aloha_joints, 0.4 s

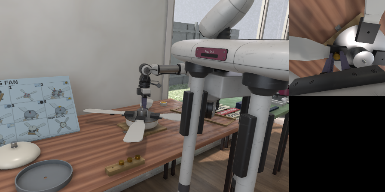R joints 43 109 -80 123 -69 88 0, 602 142 104, 0 0 -100, -99 17 0, 20. Torso joints 505. Base. Camera -510 637 490, 88 -39 -25, -40 -92 4
[0.758, 1.897, -1.394, 2.139, -1.200, 1.540, 0.005, 0.18, 0.505, 0.000, 0.000, 0.000]

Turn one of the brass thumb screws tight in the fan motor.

[0.762, 1.904, -1.397, 2.140, -1.196, 1.531, 0.980, 0.09, 0.505, 0.000, 0.000, 0.000]
